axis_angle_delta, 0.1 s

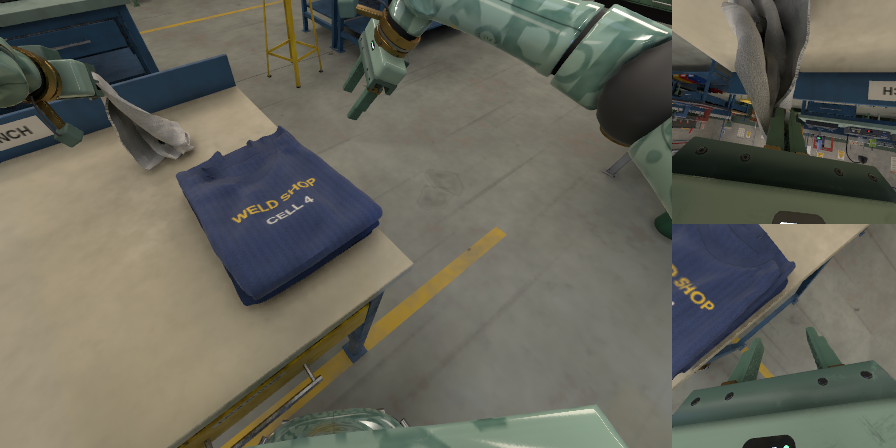R 682 -89 975, 22 43 -87, 97 2 26, 60. L 727 399 994, 82 9 -57, -9 100 2, 3. Base. Head -6 54. Camera 183 -7 1261, 58 -6 -81, -10 -100 0

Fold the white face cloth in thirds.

right position: 0.0 0.0 0.0
left position: -1.5 1.2 2.9; rotation: -0.03 -0.37 0.93 0.9; gripper: 0.1
base: 0.0 0.0 0.0
head: 0.1 0.0
